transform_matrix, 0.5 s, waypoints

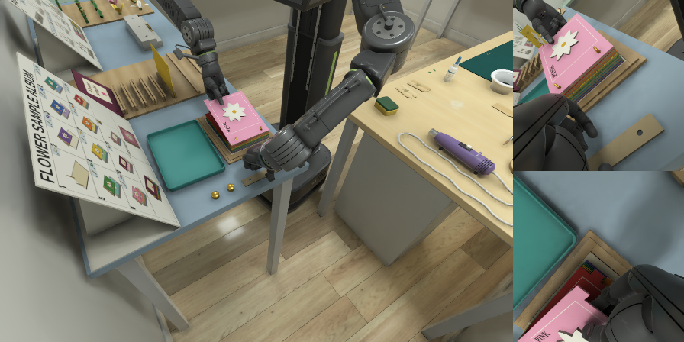R 456 108 872, 23 92 -30, -11 -29 -95, 0, tips 13 31 104, 20 44 106, 5 45 106, -9 34 56, -18 33 50. L 512 336 810, 0 0 -100, 16 99 0, 19, tips 13 -17 91, 14 -60 92, 5 -37 59, -8 -35 51, -18 -33 47. Base. Camera 845 656 1368, -45 -46 -77, -72 69 1
right matrix: 0.967 -0.109 0.228 0.456 -0.251 -0.286 0.925 0.108 -0.035 -0.952 -0.304 0.872; gripper: 0.000; thumb: 0.013 0.031 0.104; index: 0.020 0.044 0.106; middle: 0.005 0.045 0.106; ring: -0.009 0.034 0.056; little: -0.018 0.033 0.050
left matrix: -0.987 0.159 -0.002 0.512 0.159 0.987 0.003 0.336 0.002 0.002 -1.000 0.810; gripper: 0.019; thumb: 0.013 -0.017 0.091; index: 0.014 -0.060 0.092; middle: 0.005 -0.037 0.059; ring: -0.008 -0.035 0.051; little: -0.018 -0.033 0.047
base: 0.000 0.000 0.000

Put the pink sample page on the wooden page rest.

right matrix: 0.968 -0.102 0.230 0.456 -0.249 -0.270 0.930 0.109 -0.033 -0.957 -0.287 0.874; thumb: 0.018 0.067 0.083; index: 0.014 0.024 0.096; middle: 0.003 0.026 0.094; ring: -0.009 0.034 0.053; little: -0.017 0.033 0.048
left matrix: -0.988 -0.153 0.000 0.490 -0.153 0.988 -0.001 0.324 0.001 -0.001 -1.000 0.887; gripper: 0.018; thumb: 0.014 -0.018 0.091; index: 0.014 -0.061 0.092; middle: 0.005 -0.037 0.062; ring: -0.008 -0.034 0.055; little: -0.017 -0.033 0.050
